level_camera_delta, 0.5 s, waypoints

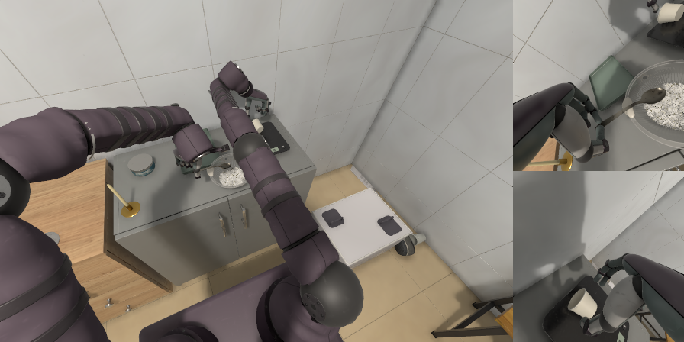R -2 594 814, 4 100 -5, 78 0 62, 68, tips 15 0 140, 24 84 141, 6 84 141, -9 32 70, -22 32 62. L -215 584 472, -11 99 -6, 45 0 -89, 0, tips 16 -31 121, 17 -50 123, 7 -36 69, -9 -35 60, -22 -34 54. Camera 692, 0 77 63, 100 0 0

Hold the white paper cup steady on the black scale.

R502526500500500500501t500500500i500500500m500500500r500500500l500500500 L500500500500500500501t500498499i501503498m500500500r500500500l500500500
